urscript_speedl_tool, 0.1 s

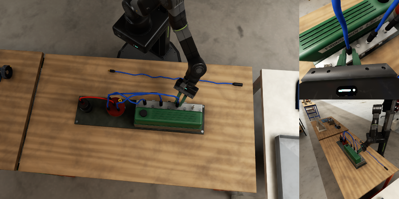R 102 1317 422, -37 75 -55, -84 -1 55, 16. Base. Camera 1434, -3 95 32, 100 4 0

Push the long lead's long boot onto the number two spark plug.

speedl(in_tool([-0.001, -0.002, -0.005, 0.03, -0.01, 0.01]), a=5)
rq_move(189)
set_base([0.000, 0.000, 0.00])
